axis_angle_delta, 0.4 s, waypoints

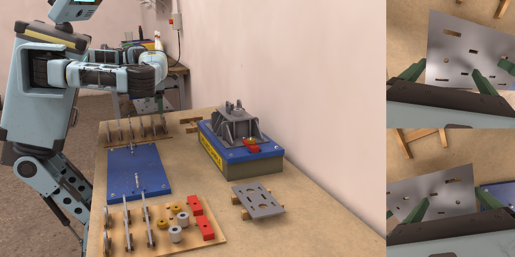R 436 -59 148, 0 16 -99, 1 -99 -16, 110. L 396 114 144, -1 -17 -99, 2 -99 17, 110. Base. Camera 291 -1497 536, 19 92 -33, 97 -22 -7

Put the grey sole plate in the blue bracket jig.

right position: -0.3 1.2 0.6; rotation: 1.00 0.03 -0.08 2.3
left position: 0.0 -1.2 0.7; rotation: -0.86 -0.33 -0.39 2.6
base: -0.7 -1.7 0.0
